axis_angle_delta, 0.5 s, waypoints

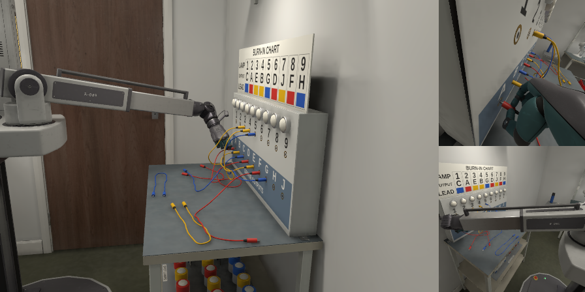R 839 182 90, 38 -1 -92, -1 -100 0, 0, tips 19 38 104, 20 58 104, 7 33 70, -8 29 63, -17 31 56. Base. Camera 398 -1246 469, 26 94 -23, 97 -26 2

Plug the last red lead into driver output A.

position: 0.2 0.1 0.1; rotation: 0.02 0.35 0.94 0.1; thumb: 0.4 2.2 -1.8; index: 0.4 -1.9 -1.4; middle: 0.0 0.0 0.1; ring: -0.1 0.0 -0.1; little: 0.1 0.0 0.0
base: 0.0 0.0 0.0
